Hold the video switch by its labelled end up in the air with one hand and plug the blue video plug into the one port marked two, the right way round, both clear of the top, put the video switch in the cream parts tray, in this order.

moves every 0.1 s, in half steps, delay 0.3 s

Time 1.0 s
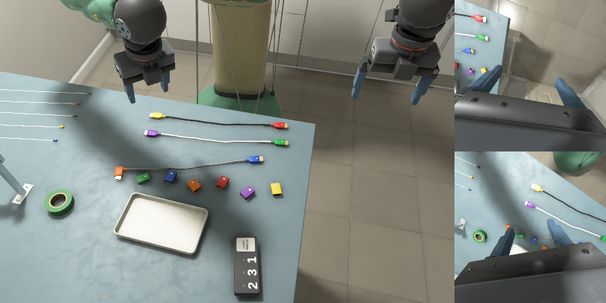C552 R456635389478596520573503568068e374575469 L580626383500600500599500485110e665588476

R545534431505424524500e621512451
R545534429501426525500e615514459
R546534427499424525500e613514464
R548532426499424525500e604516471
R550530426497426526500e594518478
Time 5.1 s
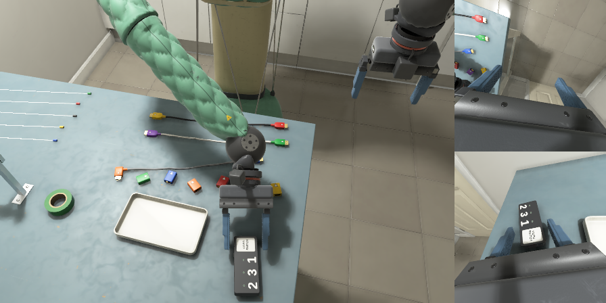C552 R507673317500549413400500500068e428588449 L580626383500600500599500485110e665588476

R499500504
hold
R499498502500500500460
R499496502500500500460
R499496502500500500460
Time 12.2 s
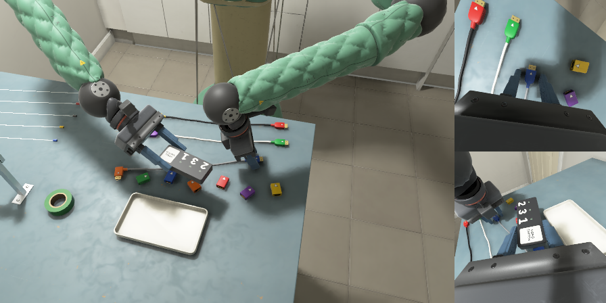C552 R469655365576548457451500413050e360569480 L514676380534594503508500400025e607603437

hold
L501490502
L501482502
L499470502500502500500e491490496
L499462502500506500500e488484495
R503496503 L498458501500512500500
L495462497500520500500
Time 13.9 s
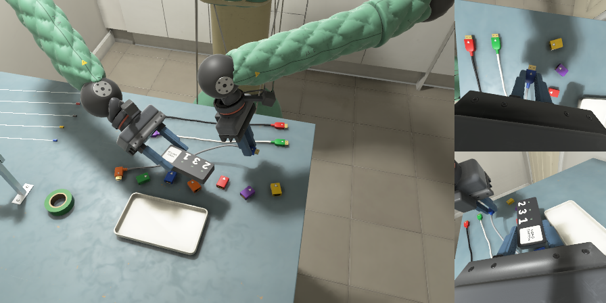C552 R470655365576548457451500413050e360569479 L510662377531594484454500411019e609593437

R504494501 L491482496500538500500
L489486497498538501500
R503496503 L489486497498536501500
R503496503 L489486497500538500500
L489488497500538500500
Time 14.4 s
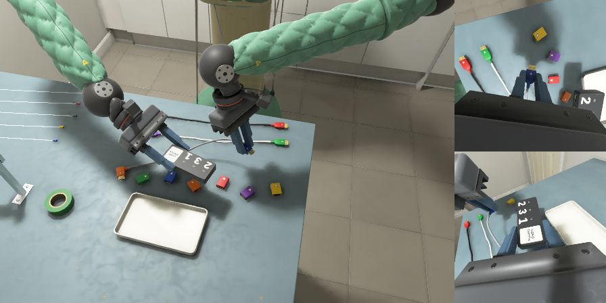C552 R471655365576548457451500413050e361568479 L507659376523594475426500432019e611590438

R502496501502500499500 L489492497500538500500
R504496501 L489494497501538502500
R505496503 L489494497501538502500e500502500
L489494497500538500500
R503496503 L487494497498538501500
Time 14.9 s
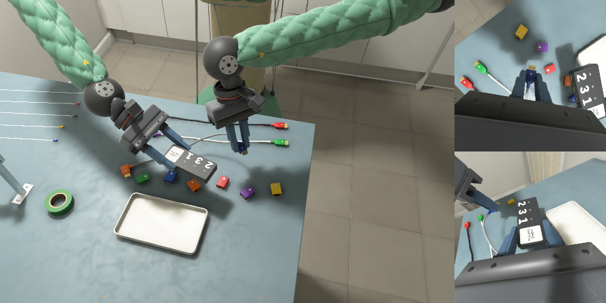C552 R471655365577548458451501413050e362567478 L505657374515594469409500458019e614589439

L487496499498538501500
R503498503 L489496499500538500500
R503498503 L489494499500538500500
L487494499501536502500
R502496501 L487494499501538502500
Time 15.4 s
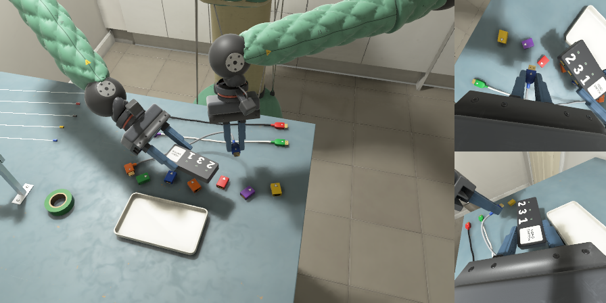C552 R472655365577548458451501413050e362567478 L501656373503594466400500492019e616588440

R505496503500498500500 L489496499500538500500
L489496499500538500500e498506499
R503496503 L489494499500536500500
L489494497500532500500
L488496493500524500500
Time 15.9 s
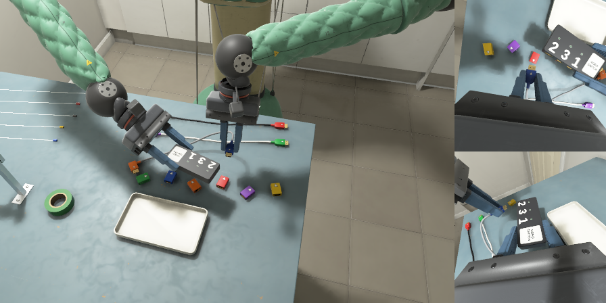C552 R473655365577549458452501412050e363567478 L498656372490594468405500530019e619589441

R502496501 L487496491500516500500
L489496491498510501500
L493496491
L496496495
hold
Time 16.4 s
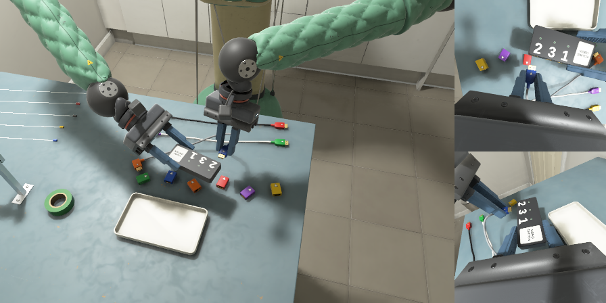C552 R474655365577549458452501412050e363567477 L495656370484594470412500548019e618590441

hold
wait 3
R499498502 L499498502
hold
hold
R499496504
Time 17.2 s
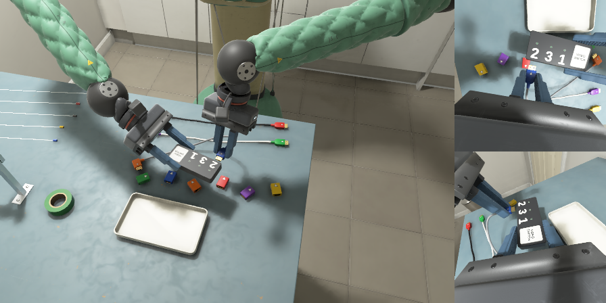C552 R474655365577549458452501412050e363567477 L494656369483594470413500549019e617590441

hold
hold
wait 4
L498496499502500499500
L496494493
L494496493
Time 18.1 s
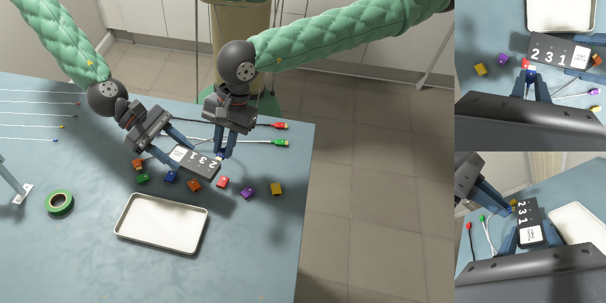C552 R473655365577549458452501412050e363567478 L494656369483594470413500549019e617590441

L497496497
L498496499
hold
L498496501
R501496504500498500500 L498496499
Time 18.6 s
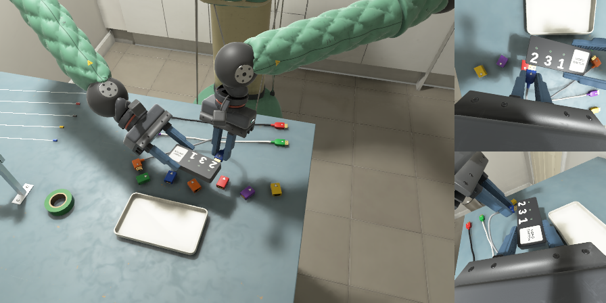C552 R473655365577549458452501412050e363567478 L493655367484594471413500549019e616590440

hold
R502496506500496500500 L498496499498500501500
hold
L499498498
R504498505
hold
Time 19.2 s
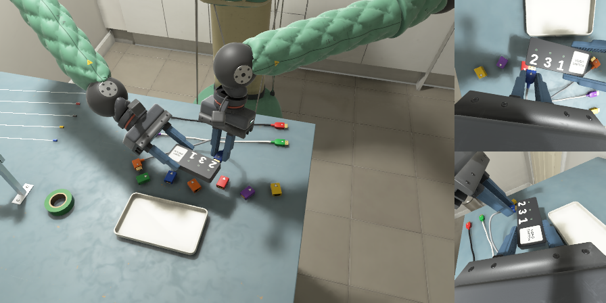C552 R473655365577549458452500412050e363567478 L493655367484594471413500549019e615590440

hold
R504496507500494500500 L497496497
R505496511502490499500 L496496495498500501500
R506496513501488498500 L496496493496500501500
R508498512501486498500 L495496491
R508498514503486497500 L495496491497500503500
R509498516503484497500 L495496489
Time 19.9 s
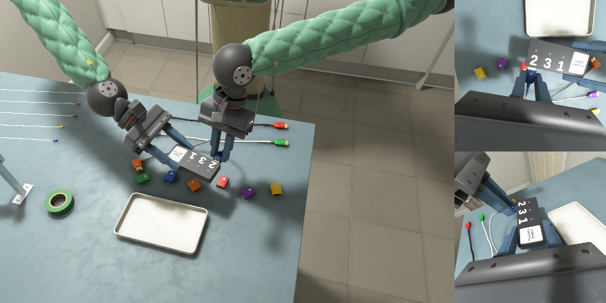C552 R473655365577549459453500412050e363567478 L492655366484594471413500549019e614590439

hold
R510498514502486499500 L497496490
R510496514502488499500 L498496492
R510496514502492499500 L498496494
R507498510500496500500 L499498498498500501500
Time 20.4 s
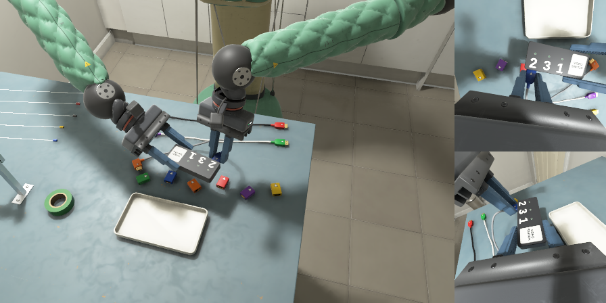C552 R473655365578549461455501411050e363567477 L492655365483594471413500549019e614590439

R504498507498502501500 L501498502
R502498501498504499500 L501498504500500500500
R500498500499504498500
R499498498500502500500
R500496500
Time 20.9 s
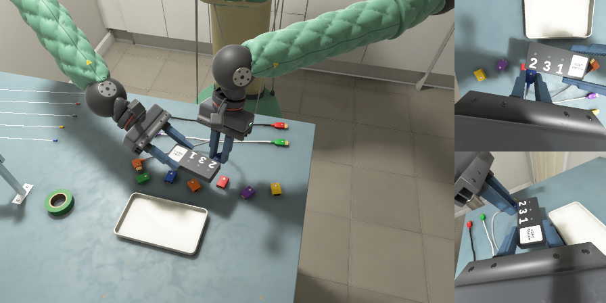C552 R473655366577549459452500412050e362567478 L492655365483594471413500549019e614590439

hold
hold
L501496504500500500517
hold
hold
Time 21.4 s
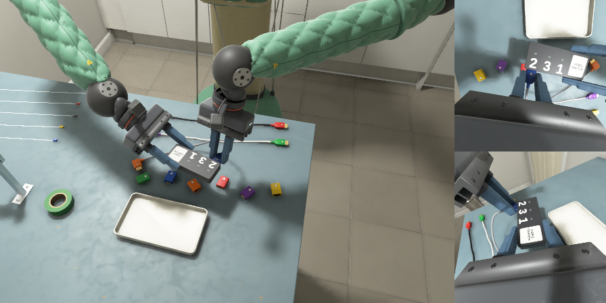C552 R473655365577549458452500412050e362567478 L492655365483594471413500549019e614590439

hold
hold
hold
L501492502
L501484504e488496495
R495498495 L504470507
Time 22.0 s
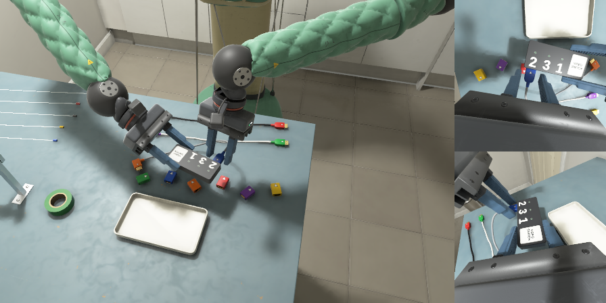C552 R473655365576549458452500412050e363567478 L492655365483594471413500549036e614590439

R487498483 L510454512
R478502467 L521440521
R467504449 L533430530
R455508429498502499500 L543432536
R446508418 L545440535e535480519
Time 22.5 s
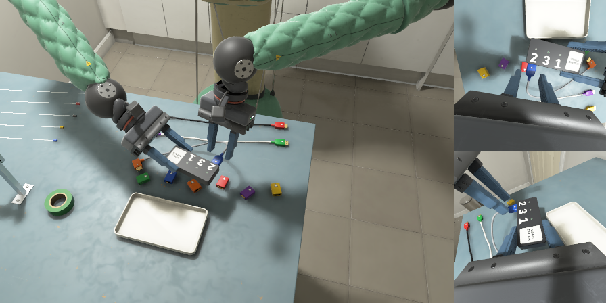C552 R471656361577549458452500412050e363568477 L494647367483594471413500549036e617586441

R446512420 L538454531e525482516
R454520432500504500500 L525470522
R465526450 L514482513
R476530467e534550474 L504490507
R487526483e532544474
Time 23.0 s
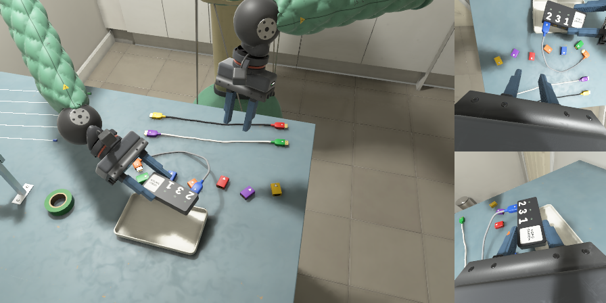C552 R459659343577548457451500413050e369577471 L504634375483594470413500549036e628580447

R495520495e524540481
R499510502e518534484
Re519522486
hold
hold
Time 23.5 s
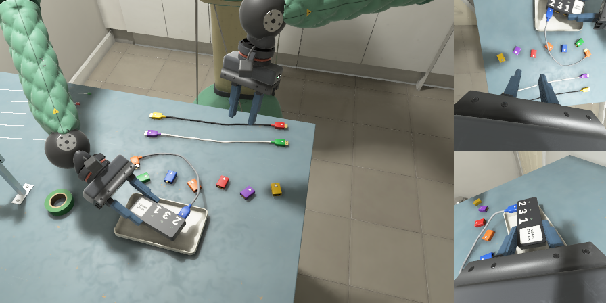C552 R455666337576548456450500413050e372583469 L505633375483594471413500549036e629579447

hold
hold
hold
hold
R497496503
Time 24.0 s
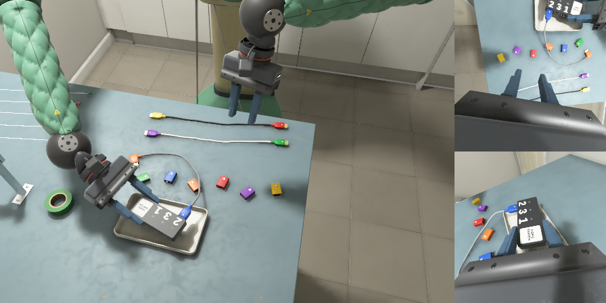C552 R455667337576548456450500413050e372583469 L505633375483594471413500549036e629579447

hold
hold
hold
R501502502 L499496502
R499510502
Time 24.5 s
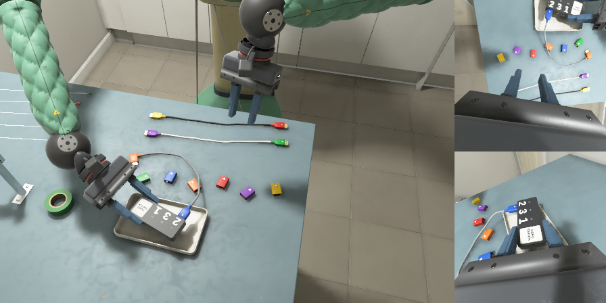C552 R455667337576548456450500413050e372583469 L505633375483594471413500549036e628579447

R499520504
R499526504
R499524504
R499518502498498499500
R499510502
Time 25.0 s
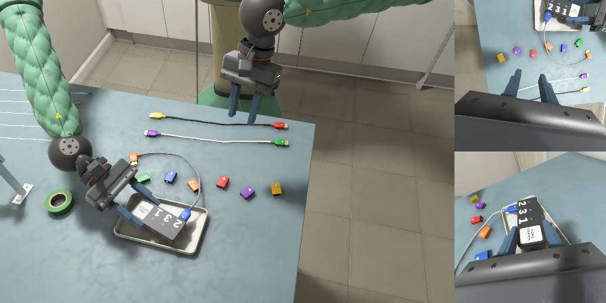C552 R455671337576548456450500413050e372586468 L505633375483594471413500549036e628579447

R499504502500500500510
R499500502501500502507
hold
R501498502
hold
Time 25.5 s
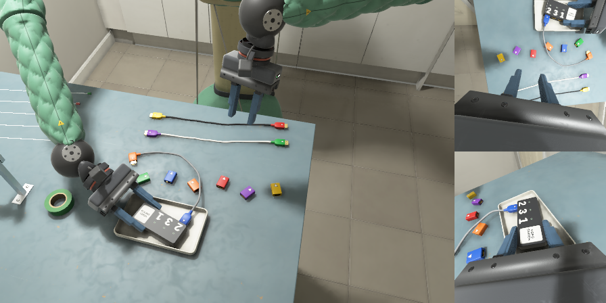C552 R455674337576547456450500413060e372590468 L505633375483594471413500549036e628579447

hold
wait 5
R501496504
hold
hold
hold
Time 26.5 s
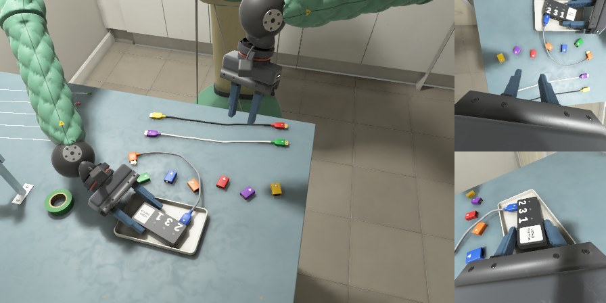C552 R455674337576548457451500413057e372589468 L505633375483594471413500549036e628579447

R499492502
R499484502
R499472504
R500460506
R497444513e508472498
R497430519e501460504
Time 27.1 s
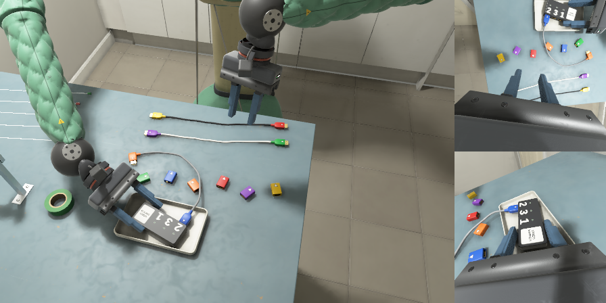C552 R455672337576548457451500413057e371587469 L505633375483594471413500549036e628579447

R498424523e498458507
R497434526e498466507
R498448521e501478504 L499498502
R497468513e509492495
R500484508e512506490
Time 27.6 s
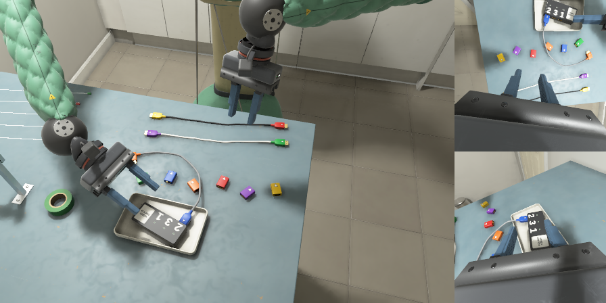C552 R454656342576548456450500413057e367574473 L505633376483594471413500549036e628579447

Re513514488
hold
hold
hold
hold
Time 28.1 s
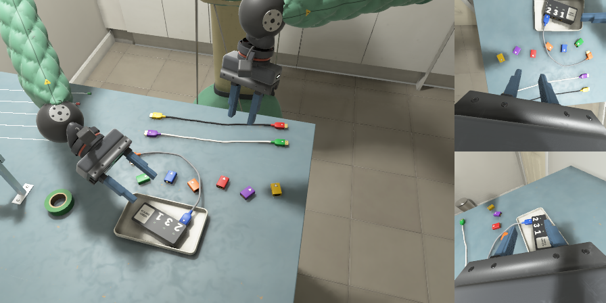C552 R454652343576548456450500413057e366571474 L505633375483594471413500549036e628579447

R499496502
hold
hold
hold
hold
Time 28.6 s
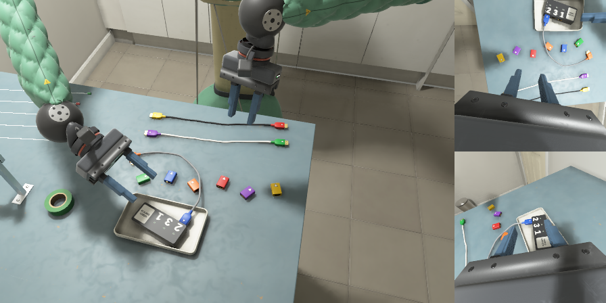C552 R454652343576548457451500413057e366571474 L505633375483594471413500549036e628579447

hold
hold
hold
hold
hold
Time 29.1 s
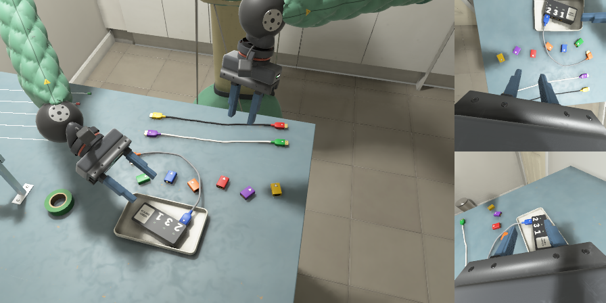C552 R454652343576548457451500413057e366571474 L505633375483594471413500549036e628579447

done
